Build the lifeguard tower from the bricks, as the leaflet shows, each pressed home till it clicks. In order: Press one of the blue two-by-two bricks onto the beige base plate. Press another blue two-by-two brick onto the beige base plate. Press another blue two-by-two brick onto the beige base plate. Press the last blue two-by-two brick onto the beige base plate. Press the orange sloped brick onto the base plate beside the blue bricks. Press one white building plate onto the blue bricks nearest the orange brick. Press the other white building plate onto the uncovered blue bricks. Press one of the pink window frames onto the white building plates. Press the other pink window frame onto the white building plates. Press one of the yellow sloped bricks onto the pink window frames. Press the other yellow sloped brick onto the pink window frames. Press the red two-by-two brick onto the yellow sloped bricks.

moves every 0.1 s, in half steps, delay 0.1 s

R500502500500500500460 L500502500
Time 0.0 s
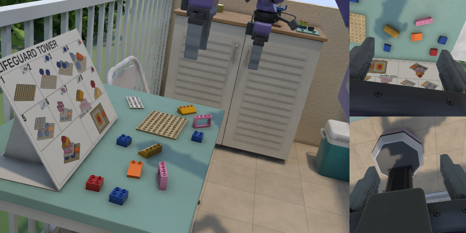C524 R573571531500600500526500597094e636495582 L520550457500600500474500404094e589478413

R491512493
R479528486
R462552473
R445572460
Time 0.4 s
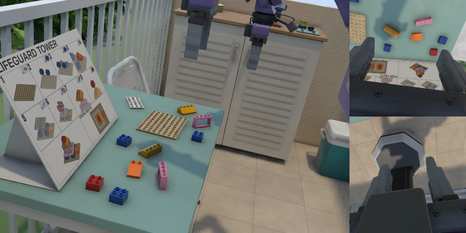C524 R570574529500600500526500597054e632495580 L520550457500600500474500404094e589479413

R434586453e404520457
R429592449e397532453
R427596449499498502500
R427596447
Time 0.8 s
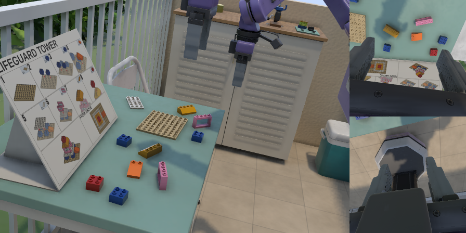C524 R561586523501600500526499597054e620497575 L520550457500600500474500404094e589478413

R427596447499498502500
R427596447e415560441
R427594449
R427594449
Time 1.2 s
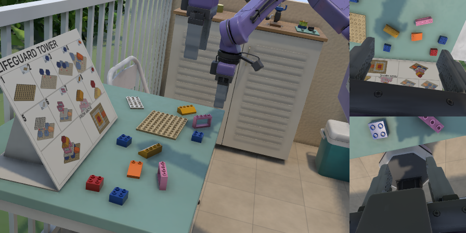C524 R549602514501600500525499597054e604505565 L520550457500600500474500404094e589478413

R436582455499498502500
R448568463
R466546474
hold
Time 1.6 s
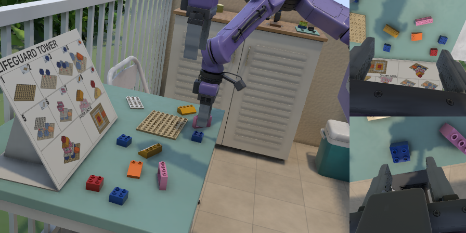C524 R538615507501600500524499597054e593516555 L520550457500600500474500404094e589478413

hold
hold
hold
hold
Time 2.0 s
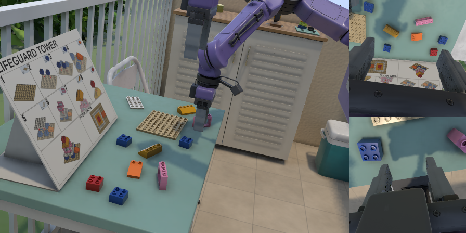C524 R537617506500600500524500597054e591519553 L520550457500600500474500404094e589478413

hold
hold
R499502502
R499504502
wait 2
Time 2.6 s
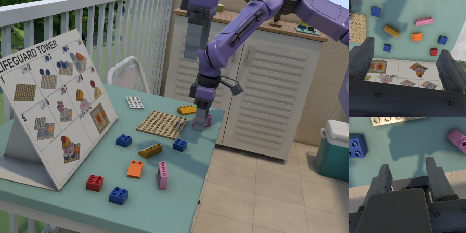C524 R537617506500600500524500597054e591519553 L520550457500600500474500404094e589479413

hold
R499500498
R490498485500502500500e494510492
R477494469500506500500
R460490448500514500500
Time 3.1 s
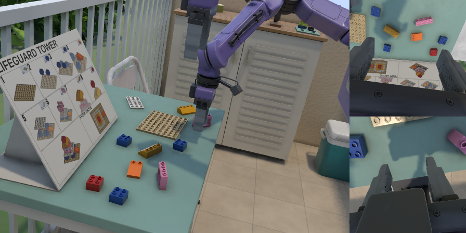C524 R537617506500600500524500597054e591519552 L520550457500600500474500404094e589479413

R448486432500520500500
R442488424500524500500
R444494424500524500500
R456508440
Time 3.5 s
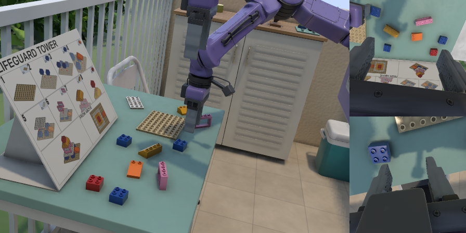C524 R529615496500600500533500594054e587522543 L520550457500600500474500404094e589479413

R471520461
R486522482
R493514494499502502500
R498506499
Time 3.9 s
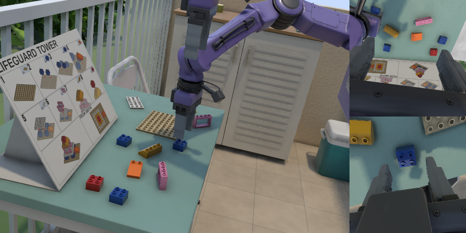C524 R523616488501600500540499592054e585528533 L520550457500600500474500404094e589479413

R500502500
hold
hold
R500518500e498514506
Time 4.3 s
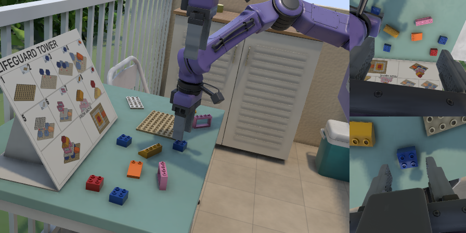C524 R523617488500600500541500591054e585528533 L520550457500600500474500404094e589479413

R500534500
R500546500
R499546502
R500540500
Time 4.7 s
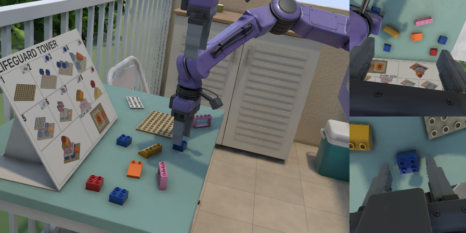C524 R523623488500600500541500591054e584533532 L520550457500600500474500404094e589478413

R502530501
R500518500
hold
R500504500
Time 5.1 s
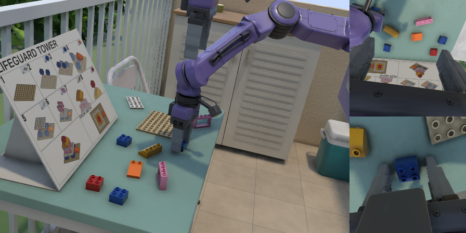C524 R523626488500600500541500591054e584535532 L520550457500600500474500404094e589478413

hold
hold
hold
R500502500500498500460
R500502500500498500460
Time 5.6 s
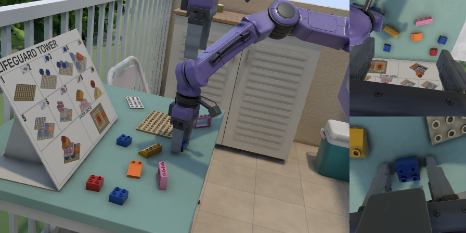C524 R523626488500600500541500591054e584535532 L520550457500600500474500404094e589478413

R500502500500500500460
R500502500500500500490
R500502500500500500490
R500502500500500500490
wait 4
R507482504
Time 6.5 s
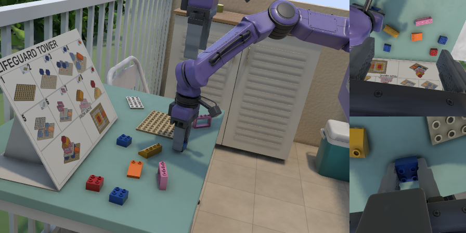C524 R523626488500600500540500592030e584535532 L520550457500600500474500404094e589478413

R518462509
R544440520
R574432533e527406568
R598430544e540396581
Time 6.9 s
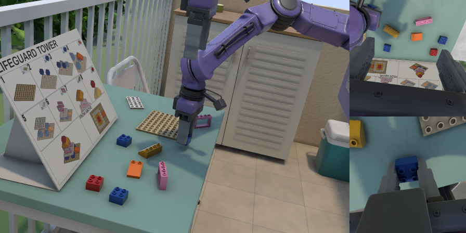C524 R528619490499600500540500591030e586525537 L520550457500600500474500404094e589478413

R607434548
R598446542499500498500
R580460534
R550478520
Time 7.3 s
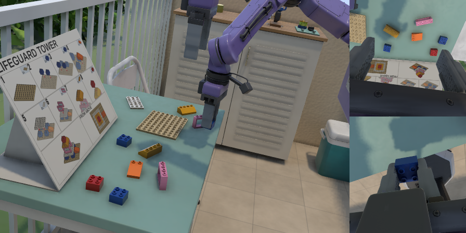C524 R543609497499600500540501591030e592512547 L520550457500600500474500404094e589478413

R524490511
hold
hold
hold
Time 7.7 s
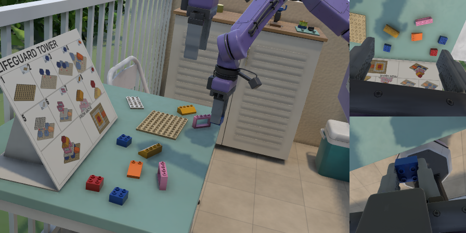C524 R548607499500600500540500591030e596508551 L520550457500600500474500404094e589478413

hold
B503500501
B511500503
B524500507
B537500511
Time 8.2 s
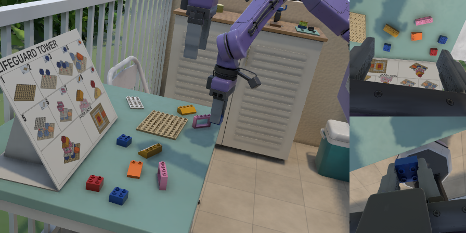C524 R546607499500600500540501592030e591508552 L518549457499600500474500403094e586478413

B548501514
B557501517
B564501518
B569501518
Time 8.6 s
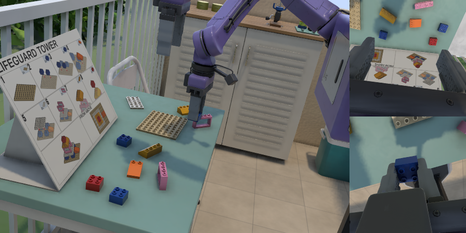C524 R528607499500600500537500593030e574508553 L502550456500600500478500403094e573478415

B570501519
B569501519
B564501518
B558501517
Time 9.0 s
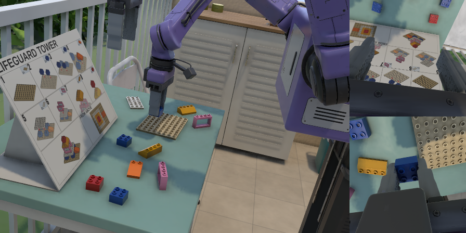C524 R499607499500600500532500595030e543508555 L475550455500600500483500402094e549478417

B549501514
B538501511
B526500507
B513500503
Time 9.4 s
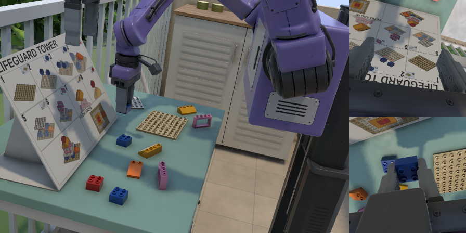C524 R476607497501600500528500596030e516508555 L454550452500600500487500401094e529478418

hold
hold
hold
hold
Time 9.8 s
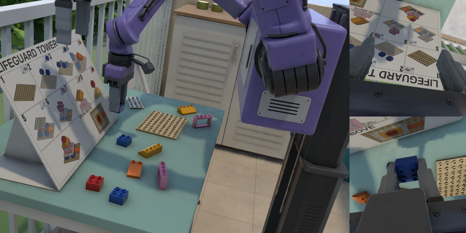C524 R475607497500600500527500596030e515508555 L453550452500600500487500401094e528478418

hold
hold
hold
hold
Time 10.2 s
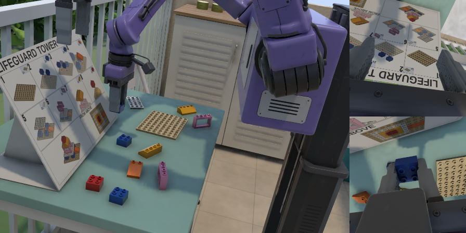C524 R475607497500600500527500596030e515508555 L453550452500600500487500401094e528478418

R518508511
R537518525
R563528544
R582534558e523478544
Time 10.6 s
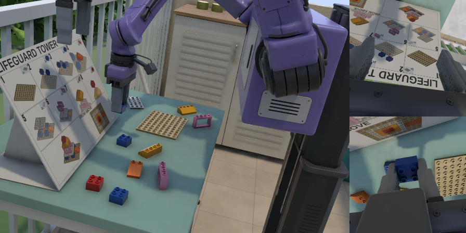C524 R477608498500600500527500596030e516507556 L453550452500600500487500401094e528478418

R592540565e527478545
R593544563e524482540
R578546555e517488528
R559544541e508494515
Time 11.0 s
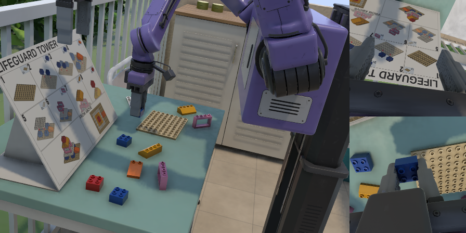C524 R493615509500600499527501596030e521503564 L453550452500600500487500401094e528478418

R537538525e499502504
R520532512e495506496
R507520504
hold
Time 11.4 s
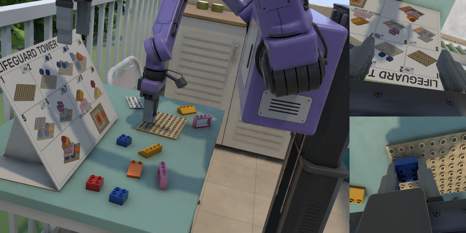C524 R499621513500600499527501596030e520503565 L453550452500600500487500401094e528478418

hold
hold
hold
R500506500
R500508500
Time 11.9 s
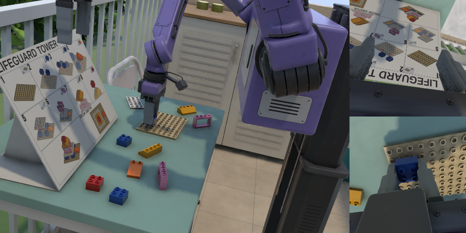C524 R499621514500600500527500596030e520503565 L453550452500600500487500401094e528478418

R500512500500498500500
R500512500
R500514500
R500514500
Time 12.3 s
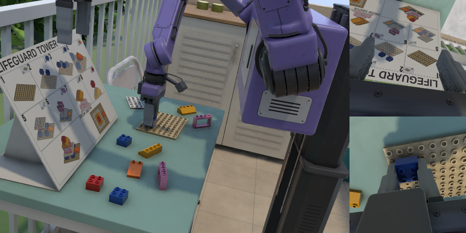C524 R499623514500600500527500596030e520504564 L453550452500600500487500401094e528478418

R500516500
R501516498
R500516500
R500520500
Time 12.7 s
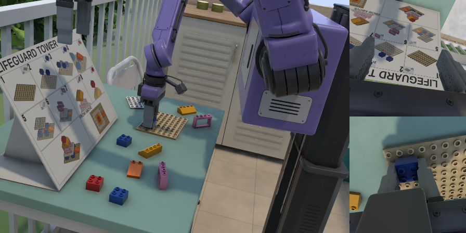C524 R499625514500600500527500596030e519505563 L454550452500600500487500401094e528478418

R500522500
R500524500
R500530500
R500504500
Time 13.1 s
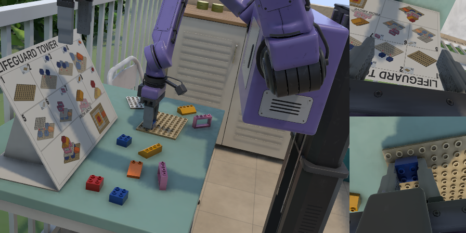C524 R499625514500600500527500596030e519505562 L454549452500600500487500401094e528478418

hold
hold
hold
hold
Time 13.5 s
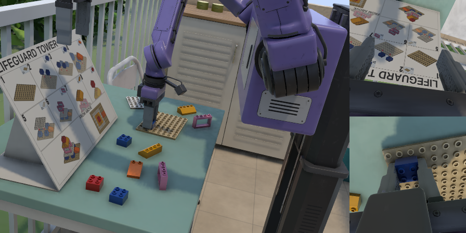C524 R499625514500600500527500596030e519505562 L453550452500600500487500401094e528479418

hold
R500504500500500500523
hold
hold
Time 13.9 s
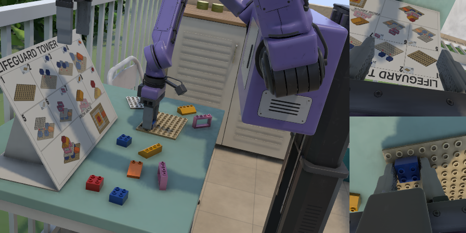C524 R499625514500600500526500596052e519505562 L453550452500600500487500401094e528478418

hold
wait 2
R501482498
R498462493500502500500
R485442471500504500500e517476505
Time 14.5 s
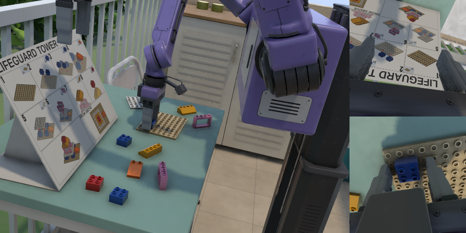C524 R499624513500600500526500596053e519505562 L453550452500600500487500401094e528478418

R470438444500508500500e506484487
R453450414500510500500e489498458
R444466395500512500500e475512433
R438486386500512500500
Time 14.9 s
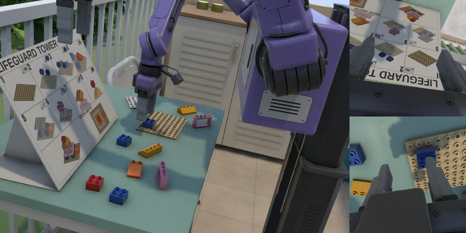C524 R494614504500600500531500595053e520501561 L453550452500600500487500401094e528478418

R442498387498512499500
R452516410
R467528439
R484528469500502500500
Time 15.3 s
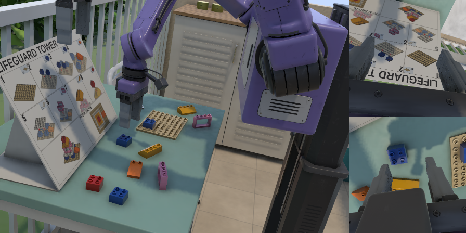C524 R485614487500600500536500593053e515506547 L453550452500600500487500401094e528478418

R493518488
hold
hold
hold
R500518500
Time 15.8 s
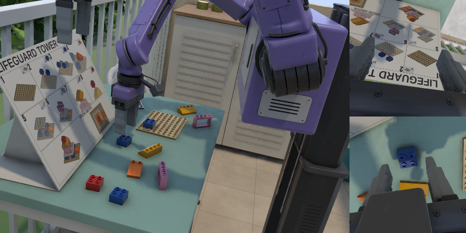C524 R483616484500600500537500593053e513509542 L453550452500600500487500401094e528478418

R500536500499498502500e490520497
R500548500
R500548500
R500540500
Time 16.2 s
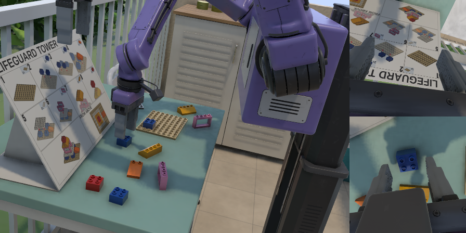C524 R483622484500600500536500593053e512513541 L453550452500600500487500401094e528478418

R500530500
R500520500
hold
hold
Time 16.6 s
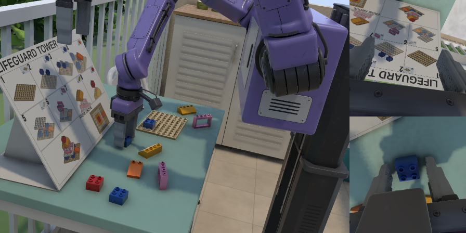C524 R483626484500600500536500593053e511515540 L453550452500600500487500401094e528478418

hold
hold
R502502501500500500460
R502502501500500500460
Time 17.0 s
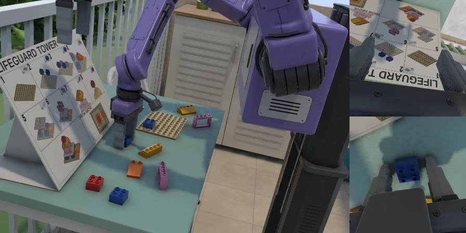C524 R483626484500600500536500593051e511515540 L453550452500600500487500401094e528478418

R500502500500500500464
hold
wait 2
R501482502
R504462507
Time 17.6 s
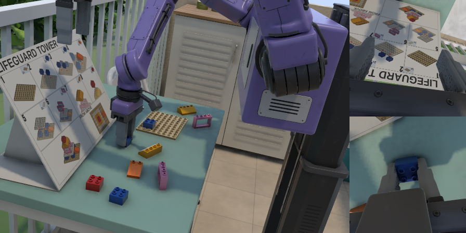C524 R483626484500600500536500593030e511515540 L453550452500600500487500401094e528478418

R515444535500498500500e521454545
R530442564501496498500e528446570
R544456595501494498500e535446591
R552472614501492498500e540450596
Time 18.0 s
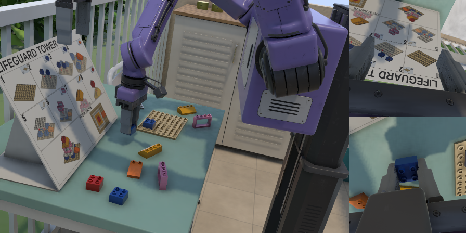C524 R486618490500600500535501594030e514509545 L453550452500600500487500401094e528478418

R555488623501490498500e543460599
R557498626501490498500e548466598
R557504626501490498500e552474597
R555508623502492501500e555482594
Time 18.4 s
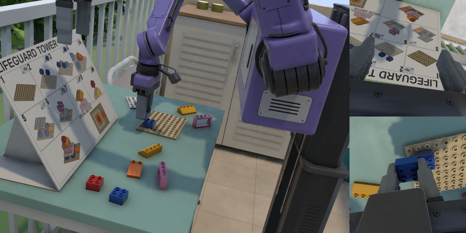C524 R495615510500600499530501595030e521502562 L453550452500600500487500401094e528478418

R549518607502494501500
R539530583
R526538551
R512536526
